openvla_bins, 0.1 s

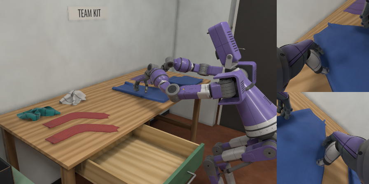R 150 -70 2019, -1 94 34, -84 -20 51, 57, tips 15 11 125, 21 83 125, 4 83 126, -13 84 121. L 26 -13 1874, -3 94 35, 81 22 -54, 57, tips 15 -11 124, 21 -83 125, 4 -83 125, -13 -83 121. Base. Camera 1491, 3 -94 -35

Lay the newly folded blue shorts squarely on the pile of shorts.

126 129 128 129 129 129 152 128 128 128 128 128 128 128 128 128 128 128 128 127 129 128 128 128 128 151 128 128 128 128 128 128 128 128 128 128 128 128 128 128 128
